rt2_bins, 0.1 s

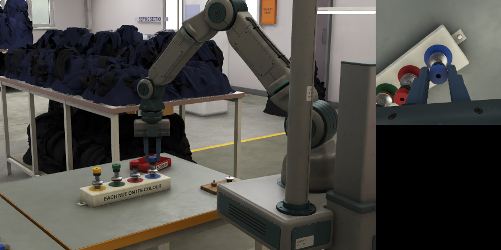R 521 249 924, -1 0 -100, -37 -93 0, 25. Base. Camera -987 896 1373, 87 -45 -21, -46 -89 0

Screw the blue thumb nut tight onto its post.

0 128 128 128 128 127 87 255 128 128 128
